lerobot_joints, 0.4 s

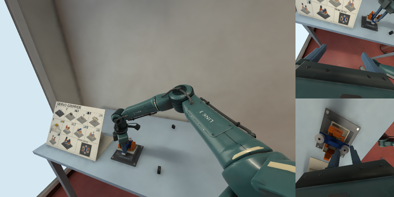R joints 101 20 -123 77 -71 65 146, 533 -120 888, 0 -1 -100, -99 10 0, 31. L joints 4 76 -6 124 -92 51 -14, 439 270 981, 51 -52 -69, -71 -71 0, 110. Torso joints 395. Base. Camera 111 -44 1360, 81 -44 -39, -48 -88 0
{"right_j1.pos": 101.5, "right_j2.pos": 19.6, "right_j3.pos": -123.3, "right_j4.pos": 77.3, "right_j5.pos": -71.5, "right_j6.pos": 64.9, "right_j7.pos": 146.1, "right_grip.pos": 28, "left_j1.pos": 3.9, "left_j2.pos": 76.3, "left_j3.pos": -5.8, "left_j4.pos": 123.7, "left_j5.pos": -91.9, "left_j6.pos": 50.5, "left_j7.pos": -14.1, "left_grip.pos": 100, "t1.pos": 395.2, "forward.pos": 0.0, "left.pos": 0.0, "turn_left.pos": 0.0}

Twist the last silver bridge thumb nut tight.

{"right_j1.pos": 98.7, "right_j2.pos": 20.9, "right_j3.pos": -118.5, "right_j4.pos": 77.0, "right_j5.pos": -75.3, "right_j6.pos": 68.1, "right_j7.pos": 97.6, "right_grip.pos": 28, "left_j1.pos": 3.9, "left_j2.pos": 76.2, "left_j3.pos": -5.8, "left_j4.pos": 123.7, "left_j5.pos": -91.9, "left_j6.pos": 50.5, "left_j7.pos": -14.1, "left_grip.pos": 100, "t1.pos": 395.2, "forward.pos": 0.1, "left.pos": 0.1, "turn_left.pos": 0.0}
